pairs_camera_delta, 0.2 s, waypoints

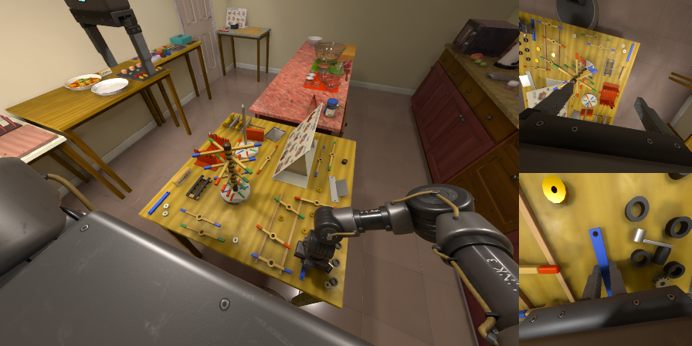R 183 348 685, 0 64 77, 92 29 -24, 15. L -299 -250 397, 0 64 77, -92 -29 24, 110. Base. Head 22 51. Camera 764, 0 -64 -77

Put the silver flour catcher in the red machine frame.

R: position x=+1 y=-12 z=-15 rotation rx=+0.5 ry=+0.0 rz=+0.0 grip=-15 | L: position x=+0 y=+0 z=+0
